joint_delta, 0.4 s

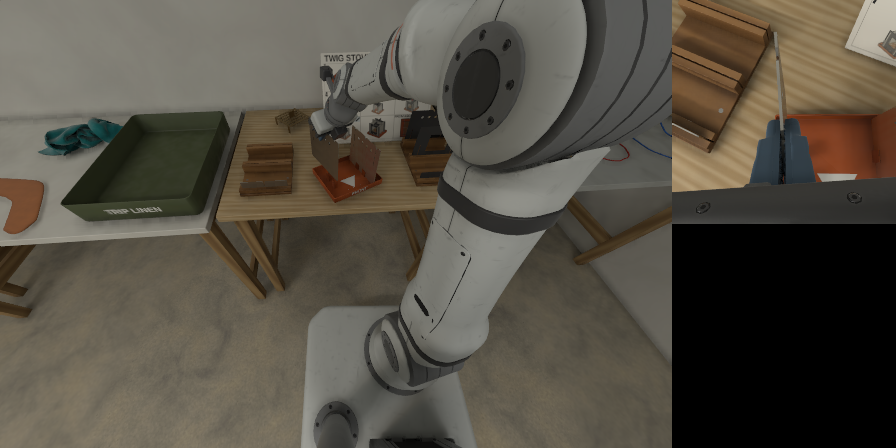R joints -15 8 112 25 27 143, 590 186 177, 51 33 -79, 55 -84 0, 2. Torso joints 343. Base. Camera -3 150 564, 58 0 -81, 0 -100 0

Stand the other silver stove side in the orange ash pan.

R512477556489462533498 B500500500
